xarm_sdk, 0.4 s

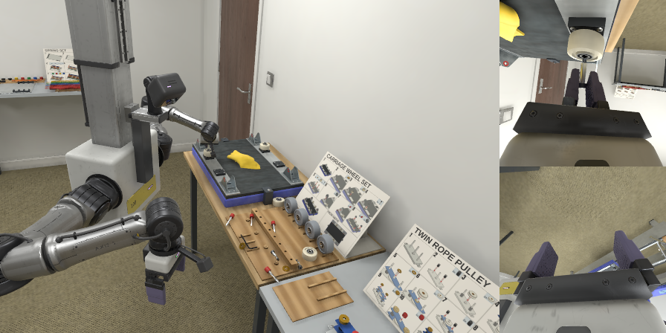R 406 -448 315, 0 0 -100, 0 -100 0, 94. L 117 656 156, -26 65 -71, -93 -36 1, 15. Base. Camera 689 -986 932, -18 87 -46, 97 23 7
right.set_servo_cartesian([406.3, -448.1, 315.3, 179.9, 0.0, 0.1])
right.set_gripper_position(850)
left.set_servo_cartesian([117.3, 656.4, 156.0, 179.2, 44.6, -69.4])
left.set_gripper_position(134)
base.move(0.0, 0.0, 0.0)

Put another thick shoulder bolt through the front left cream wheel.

right.set_servo_cartesian([406.4, -448.0, 315.3, 179.9, 0.0, 0.1])
left.set_servo_cartesian([117.5, 656.4, 148.2, 179.1, 44.6, -69.5])
left.set_gripper_position(0)
base.move(-0.1, 0.2, 0.0)
